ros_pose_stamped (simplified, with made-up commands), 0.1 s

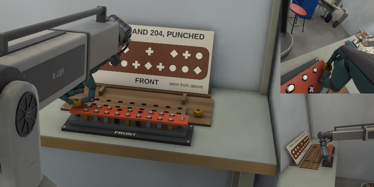R 618 290 49, 0 -1 -100, -72 69 -1, 4, tips 17 30 104, 18 65 105, 7 33 78, -8 29 71, -16 31 61. Base. Camera -280 -465 604, 78 48 -41, 53 -84 3
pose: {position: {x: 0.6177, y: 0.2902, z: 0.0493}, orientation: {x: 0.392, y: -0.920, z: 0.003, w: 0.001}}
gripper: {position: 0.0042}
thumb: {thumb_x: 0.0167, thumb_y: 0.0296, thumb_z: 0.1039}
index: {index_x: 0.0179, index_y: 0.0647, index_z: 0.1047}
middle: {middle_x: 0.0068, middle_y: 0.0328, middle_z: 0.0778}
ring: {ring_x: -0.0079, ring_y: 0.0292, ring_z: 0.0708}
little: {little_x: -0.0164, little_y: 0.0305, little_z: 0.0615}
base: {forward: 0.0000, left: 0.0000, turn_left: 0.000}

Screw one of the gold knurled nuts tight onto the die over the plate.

pose: {position: {x: 0.6180, y: 0.2890, z: 0.0490}, orientation: {x: 0.166, y: -0.986, z: 0.002, w: -0.003}}
gripper: {position: 0.0000}
thumb: {thumb_x: 0.0184, thumb_y: 0.0400, thumb_z: 0.0994}
index: {index_x: 0.0198, index_y: 0.0540, index_z: 0.0993}
middle: {middle_x: 0.0068, middle_y: 0.0318, middle_z: 0.0738}
ring: {ring_x: -0.0079, ring_y: 0.0282, ring_z: 0.0668}
little: {little_x: -0.0162, little_y: 0.0301, little_z: 0.0587}
base: {forward: 0.0000, left: 0.0001, turn_left: 0.000}
